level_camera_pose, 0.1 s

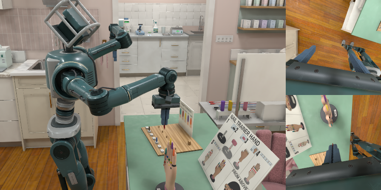R 99 517 1111, -3 100 0, -97 -3 -24, 2. L -197 425 1994, 0 100 0, 16 0 -99, 110. Base. Camera 801, 0 33 94, 100 -1 0
R525629528497600500403497476002 L451606749500600500516500401110 B500500500

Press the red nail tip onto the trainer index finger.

R526622517497600500403497476000
